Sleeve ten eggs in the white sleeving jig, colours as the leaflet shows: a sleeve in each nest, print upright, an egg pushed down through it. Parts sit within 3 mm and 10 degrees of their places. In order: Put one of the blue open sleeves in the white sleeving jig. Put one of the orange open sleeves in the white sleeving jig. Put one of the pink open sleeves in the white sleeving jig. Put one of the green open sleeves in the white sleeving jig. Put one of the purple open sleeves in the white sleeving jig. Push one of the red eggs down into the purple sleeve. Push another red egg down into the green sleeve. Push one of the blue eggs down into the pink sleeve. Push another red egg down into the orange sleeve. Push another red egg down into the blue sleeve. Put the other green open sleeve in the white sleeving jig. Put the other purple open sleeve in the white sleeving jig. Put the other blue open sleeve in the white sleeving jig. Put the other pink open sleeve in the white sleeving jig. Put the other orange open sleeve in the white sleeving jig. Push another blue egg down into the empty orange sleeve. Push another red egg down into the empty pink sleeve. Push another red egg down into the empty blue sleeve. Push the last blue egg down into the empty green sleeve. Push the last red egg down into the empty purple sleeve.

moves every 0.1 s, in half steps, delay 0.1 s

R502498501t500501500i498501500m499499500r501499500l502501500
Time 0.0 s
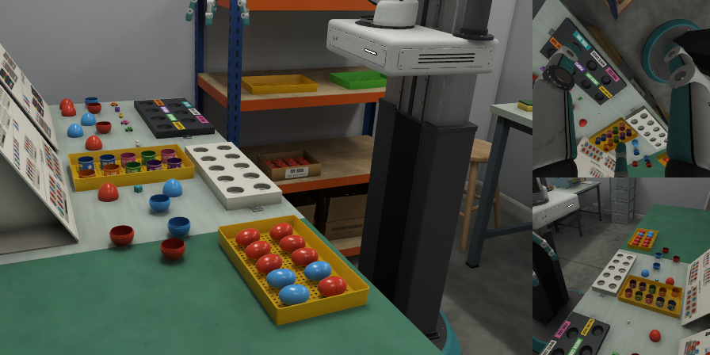C523 R469553665500600500533500406158t500410647i585472647m553573647r447573647l415472647e545437624

Rt500505500i494502501m496495501r504495501l506502501
Rt500527507i480506506m488483506r512483506l520506506
Rt500533507i480506505m488483505r512483505l520506505
Rt500533505i480507504m488483504r512483504l520507504
Rt500537498i487504501m488483502r512483502l513504501
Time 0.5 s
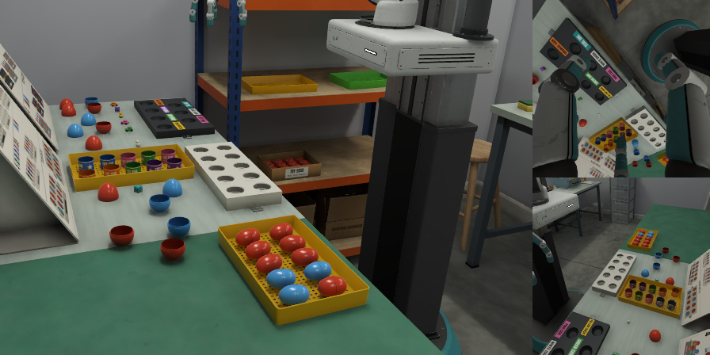C523 R469553665500600500533500406129t500432652i571477651m544560651r456560651l429477651e545437624

Rt500539491i491503500m490486501r510486501l509503500
Rt500538486i493502499m492489499r508489499l507502499
Rt500535480i493502499m495493499r505493499l507502499
Rt500529479i494502498m496495498r504495498l506502498
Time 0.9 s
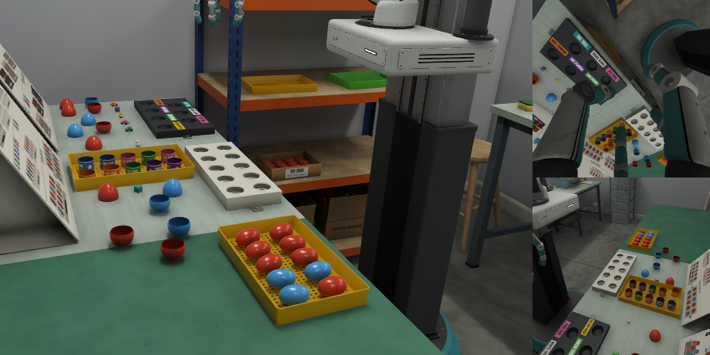C523 R469553665500600500533500406070t500479646i557481652m532543653r468543653l443481652e545437624

Rt500523483i494502498m496495498r504495498l506502498
Rt500519485i494502498m496495498r504495498l506502498
Rt500516486i494502498m496495498r504495498l506502498
Rt500515480i494502497m497495497r503495497l506502497
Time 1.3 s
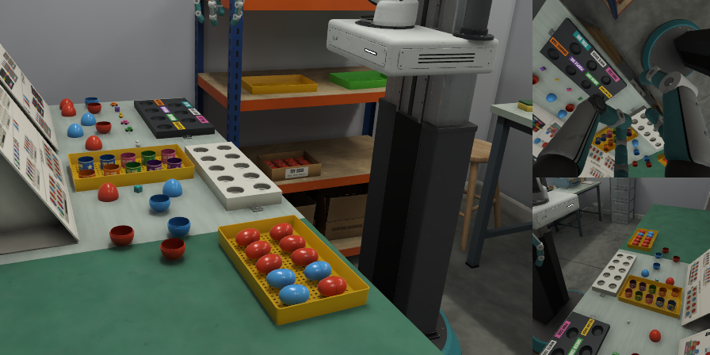C523 R469553665500600500533500406053t500512624i549484650m527537650r473537650l451484650e545437624

Rt500511481m497496497r503496497
hold
R503498499
hold
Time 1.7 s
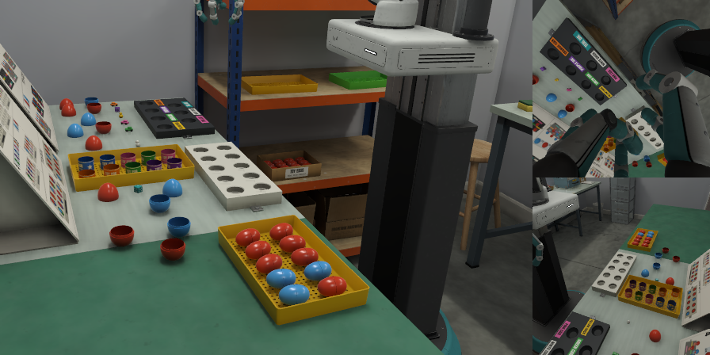C523 R469553665500600500533500406054t500527602i543486647m523531647r477531647l457486647e545437624

hold
hold
R502504501
R502516501e500518500
R503534499e503536499
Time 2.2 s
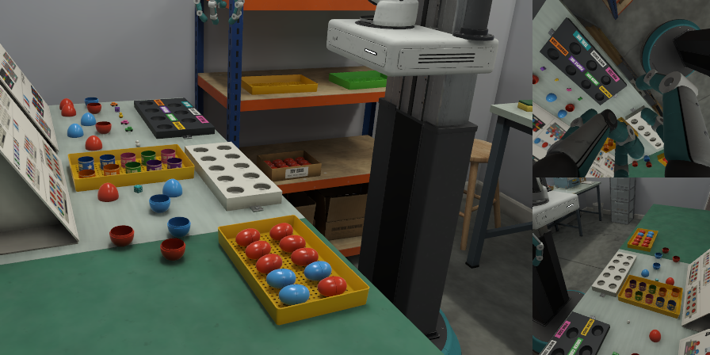C523 R469553665500600500533500406054t500528600i543486647m523531647r477531647l457486647e545437624

R503546499e500546500
R502550501e497544501
R502546501e497542501
R502540501e500540500
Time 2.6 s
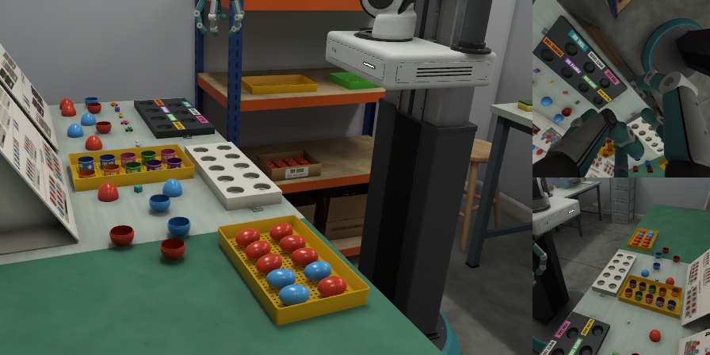C523 R469563665500600500533500406054t500528600i543486647m523531647r477531647l457486647e545445624

R503534499e503540499
R503522499e508534496
hold
hold
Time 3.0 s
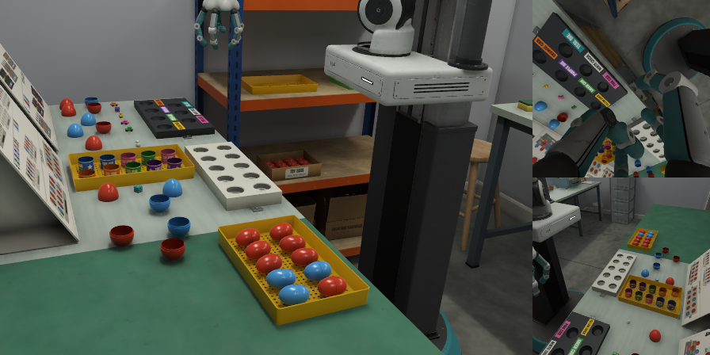C523 R469570665500600500533500406054t500528600i543486647m523531647r477531647l457486647e545454624

hold
hold
hold
Ri489504501m495493502r505493502l511504501
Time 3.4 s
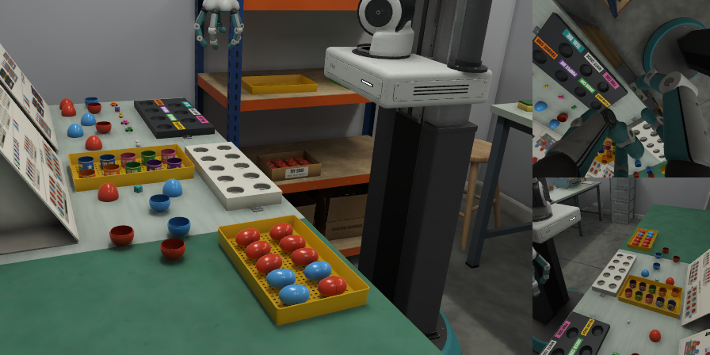C523 R469570665500600500533500406054t500528600i543486647m523531647r477531647l457486647e546454623

hold
Ri489504500m489485493r511485493l511504500
Ri493502499m489485493r511485493l507502499
Rm489485492r511485492
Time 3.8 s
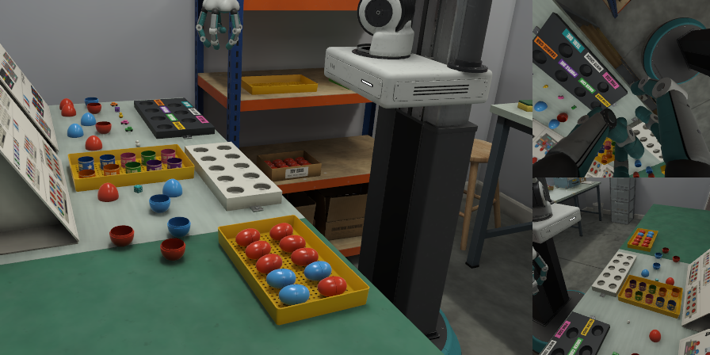C523 R469570665500600500533500406037t500528600i532490647m515521645r485521645l468490647e546454623

Rm490486491r510486491
Rm491487490r509487490
Rm491488489r509488489
Rm490489488r510489488
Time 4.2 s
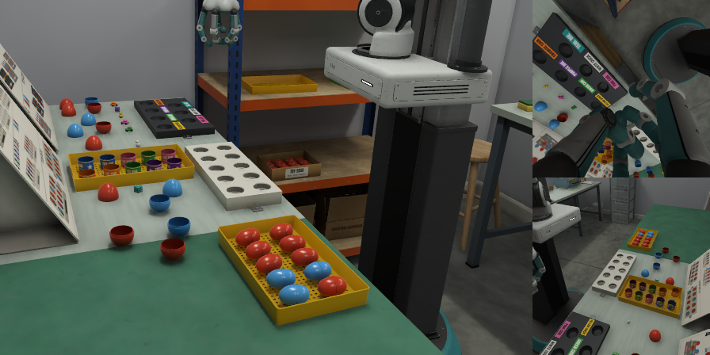C523 R469570665500600500533500406013t500528600i530490647m506504636r494505636l470490647e546454623

Rm489491488r511490488
Rm489492487r511492487
Rm488493487r512493487
R501500498m487494487r513494487
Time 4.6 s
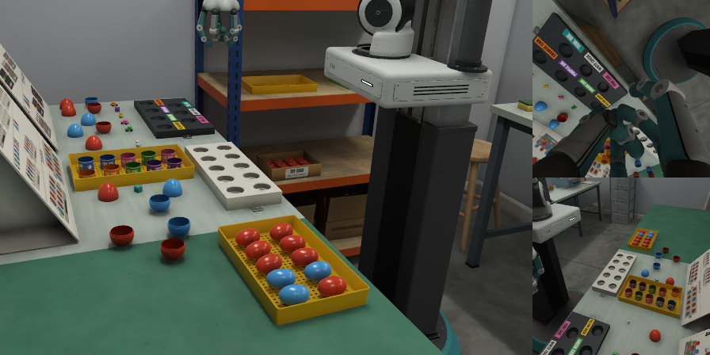C523 R469570665500600500533500406012t500528600i530490647m505495628r495495629l470490647e546454623

R493504483500498500500m487495487r513495487
R484510465500494500500m487495486r513495486
R473516447501490503500m486496486r514496486
R467520434501488503500m486496486r514496486
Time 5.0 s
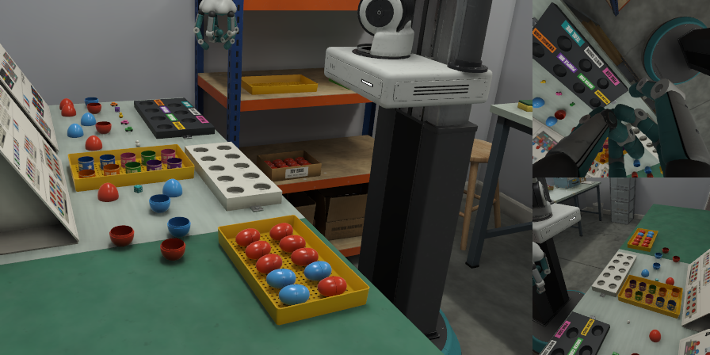C523 R467572660500600500536500407016t500528600i530490647m505491624r495492624l470490647e544454623

R460524422501484503500m486497486r514497486
R454528416501482503500
R453530411501480503500m486497486r514497486
R453530411499478504500
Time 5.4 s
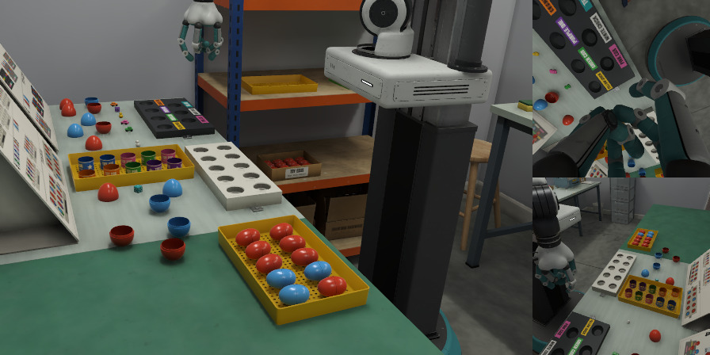C523 R457578642498600502547502412018t500528600i530490647m505490621r495490621l470490647e539456619

R453528411501478504500m486498486r514498486
R453528411501478504500m486498486r514498486
R453528411501476504500
R453528411501476504500m486498486r514498486
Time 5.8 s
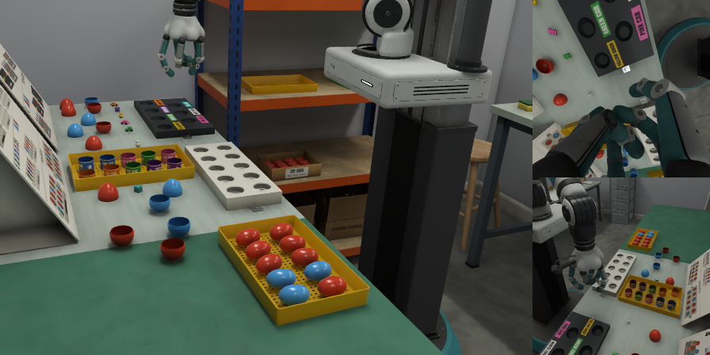C523 R446585623496600502561504421019t500528600i530490647m505489619r495490619l470490647e531460613

R453528411501476503500
R453528411501476503500
R453528411503476505500m487498486r514498486
R453528411503476505500
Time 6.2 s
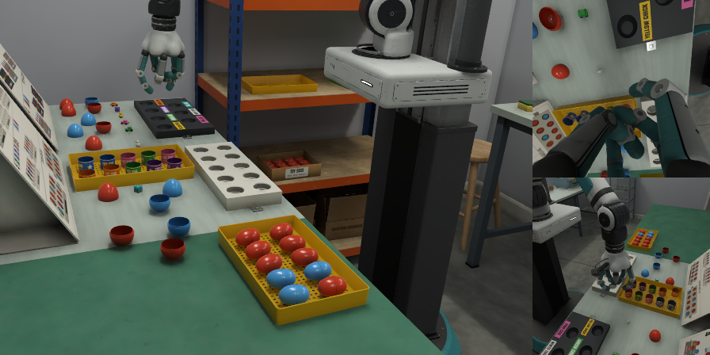C523 R435591603494600503575507434019t500528600i530490647m505489617r494489618l470490647e521466606

R453528411501476503500
R453530411501478503500
R453530413501480504500m487498486
R454530414501480504500
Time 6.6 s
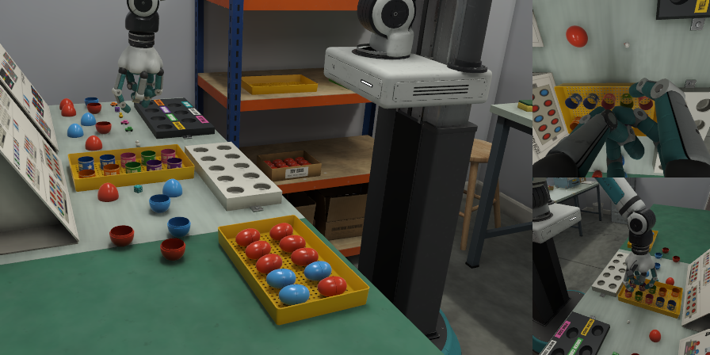C523 R425598583492600504585509448020t500528600i530490647m505488617r495489617l470490647e512475597

R458532421503482503500r513498486
R462532429501486503500
R470532444499488502500
R481528462499492502500
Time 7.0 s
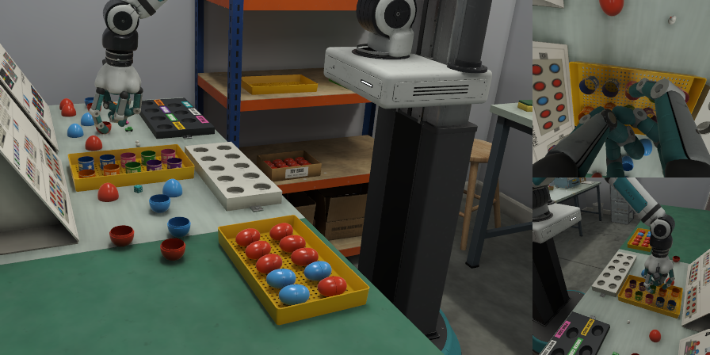C523 R415605566490599505590511459020t500528599i530490647m505488616r494489616l470490647e505486588

R491516482499496502500
hold
hold
hold
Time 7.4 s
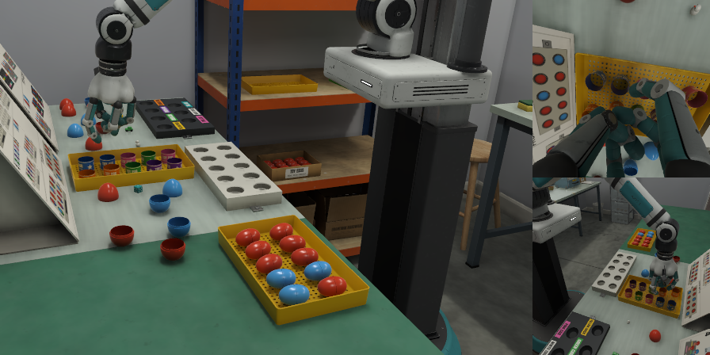C523 R413609562489599505592512462020t500528599i530490647m505488616r494489616l470490647e502491585

hold
hold
R501498504
hold
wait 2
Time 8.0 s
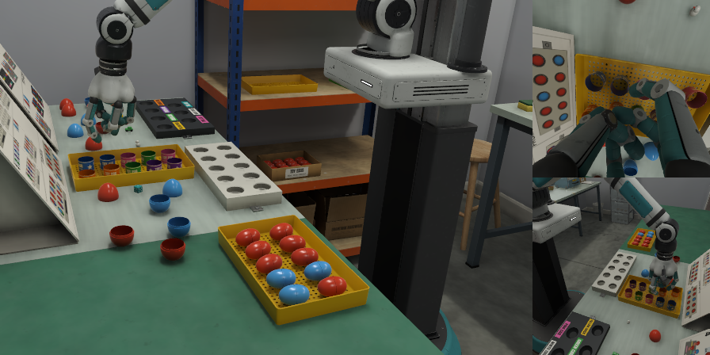C523 R413609562489599504591512461020t500528599i530490647m505488616r494489616l470490647e502491585

R499504504
R499512504
R498518506
R496524505502500501500
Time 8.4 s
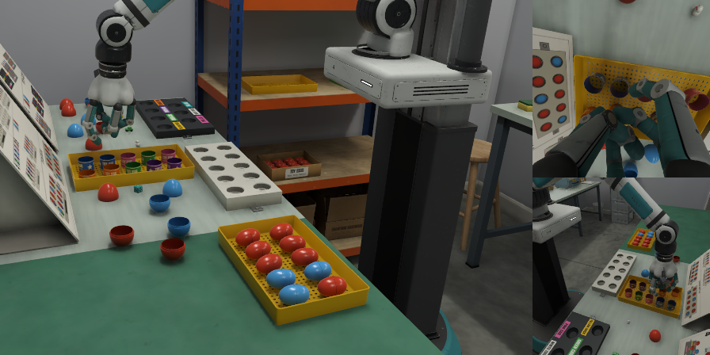C523 R413611563489599504592512461020t500528599i530490647m505488616r494489616l470490647e502492585

R497534503
R502542501500500500500
R502540501
R501532503
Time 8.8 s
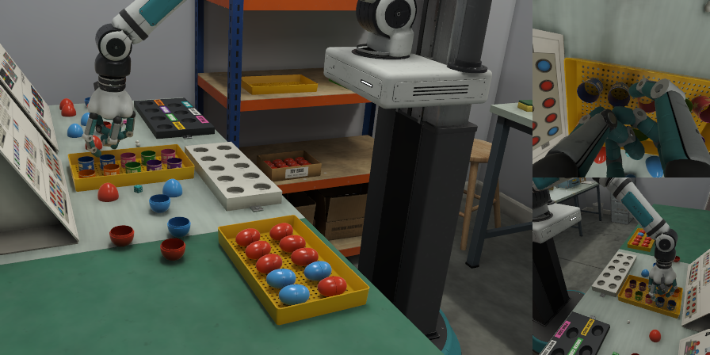C523 R412619563489599505592512462020t500528599i530490647m505488616r494489616l470490647e499497584

R501522503
R501514503m487499486
hold
hold
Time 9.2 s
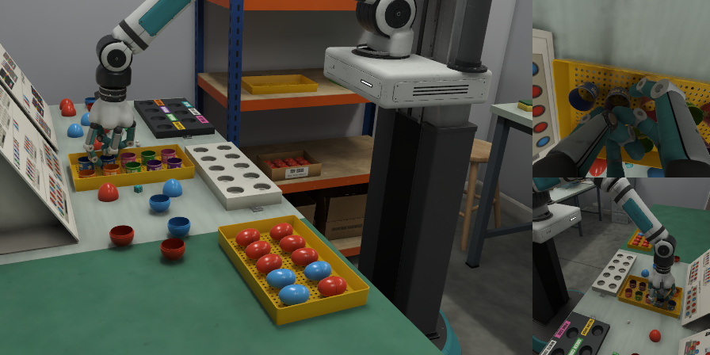C523 R412624563489599505592512462020t500529599i530490647m505488615r494489616l470490647e497500584

hold
Ri491503500l509503500
hold
Ri491503500r513498487l509503500
Ri493502499l507502499
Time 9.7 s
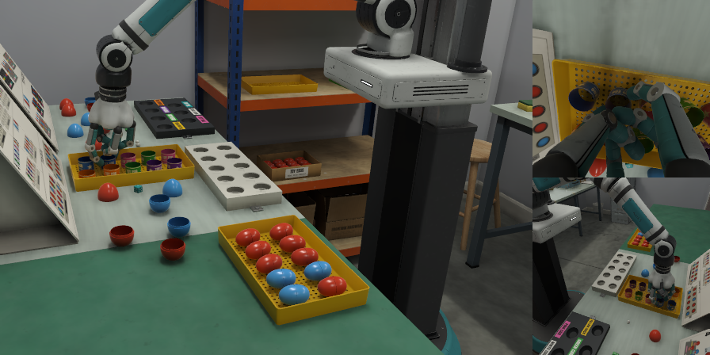C523 R412624563489599505591512462020t500529599i524492647m505488615r494489616l476492647e497500584

Ri489503497l511503497
Ri487503496l513503496
Ri486503495l514503495
Ri484502494l516503494
Ri482502491l518502491
Ri481501491l519501491
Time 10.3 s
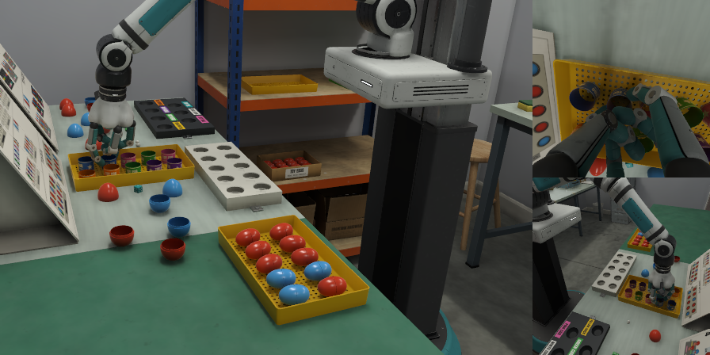C523 R412623563489599505591512462020t500529599i523494648m505488615r494489616l477494648e497500584

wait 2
R502484501
R504464501
R512448495
R526444490501500503500
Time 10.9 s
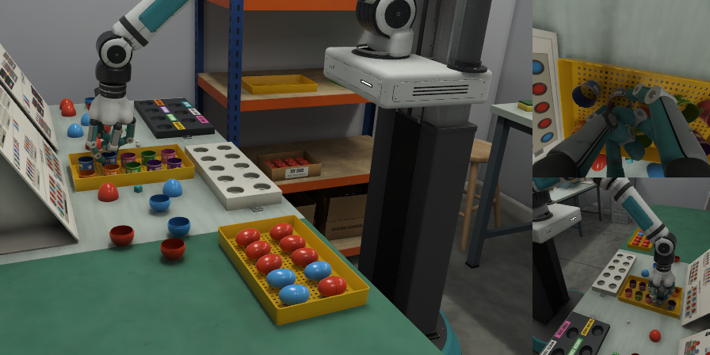C523 R412620563489599505591512461020t500529599i523494648m505488615r494489616l477494648e499498584

R554456477503500505500
R579472465503500505500
R589484458502500507500
R591490458502500507500
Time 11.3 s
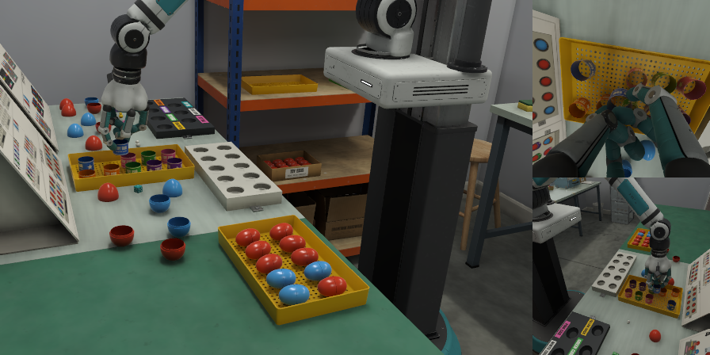C523 R423611558486599506591516462020t500529599i523494648m505488615r494489616l477494648e507485582

R593494459504500508500
R591496458504500508500
R591498458504500508500
R591498458504500508500
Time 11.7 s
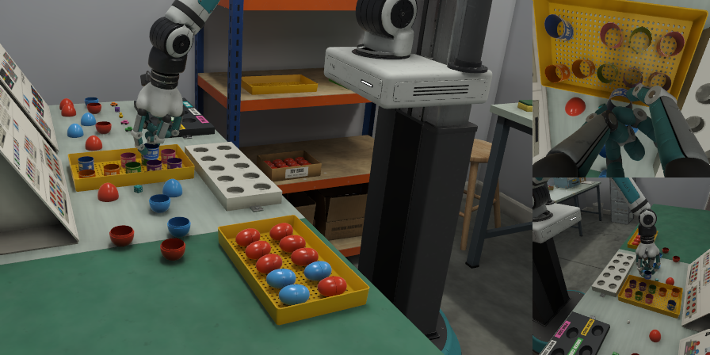C523 R443610548479597509590522462020t500529599i523494648m505488615r494489616l477494648e518475577

R593498459504500508500
R593498459504500508500
R591500458504500508500
R589502459502500507500
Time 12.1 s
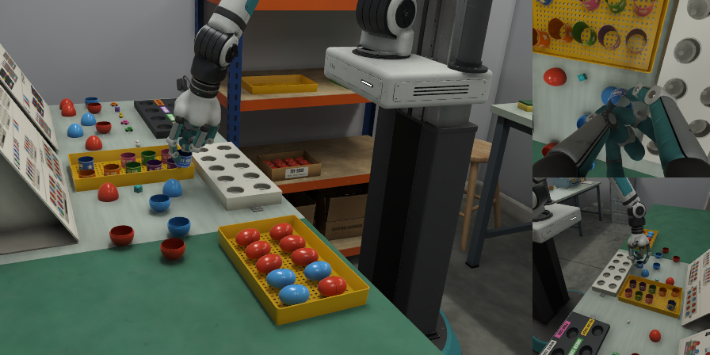C523 R463610539473596512588529463020t500529599i523494648m505488615r494489616l477494648e529470571

R584502462502500507500
R578502467502500507500
R568506472
R554508476501500503500
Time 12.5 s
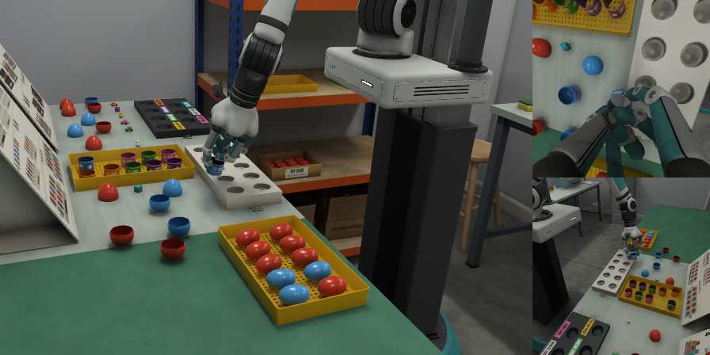C523 R481610530467594514586535464020t500529599i523494648m505488615r494489616l477494648e539467565

R542512482501500503500
R531514489
R516510495
R506502500
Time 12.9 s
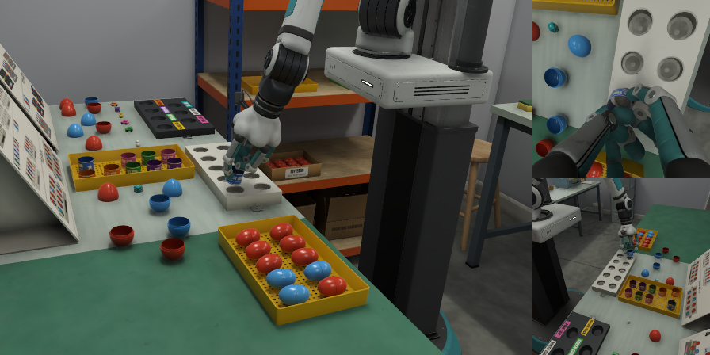C523 R490613525466593515586537464020t500529599i523494648m505488615r494489616l477494648e543468561

hold
hold
R499514502
R498528499
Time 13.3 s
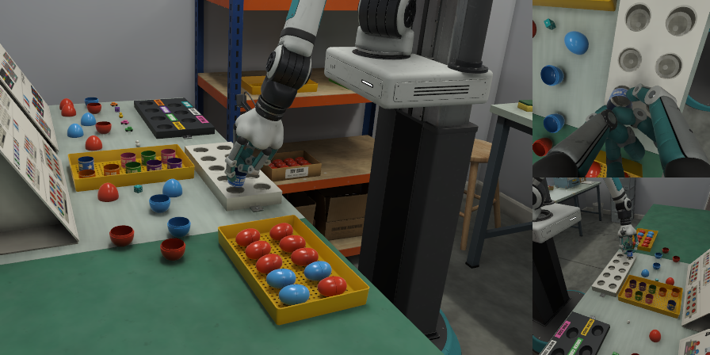C523 R491614525466593514586537464020t500529599i523494648m505488615r494489616l477494648e543469560

R503522499
R506508500
R506502502
R503502503497500495500
